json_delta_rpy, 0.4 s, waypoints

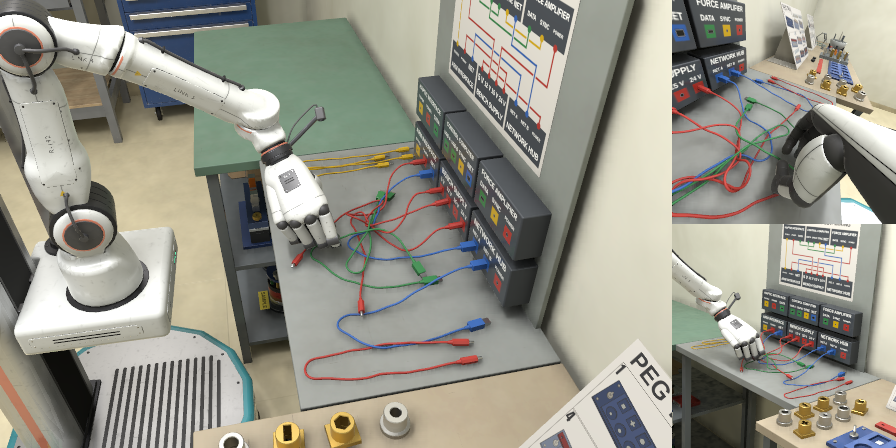R 546 -51 22, 38 3 -92, 8 -100 -1, 2, tips 24 49 155, 25 84 157, 9 61 105, -14 57 94, -30 55 85. Base. Camera 428 -953 775, 11 78 -62, 99 -16 -3

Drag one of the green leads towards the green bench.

{"arm": {"position": {"x": 0.9, "y": -0.1, "z": -19.3}, "rotation": {"roll": -0.1, "pitch": -0.4, "yaw": -0.1}, "thumb": {"thumb_x": -0.1, "thumb_y": 0.1, "thumb_z": 0.0}, "index": {"index_x": -0.1, "index_y": -0.6, "index_z": -0.1}, "middle": {"middle_x": -0.1, "middle_y": 0.2, "middle_z": 0.5}, "ring": {"ring_x": -0.5, "ring_y": 0.0, "ring_z": -0.1}, "little": {"little_x": 0.8, "little_y": 0.1, "little_z": 0.0}}}
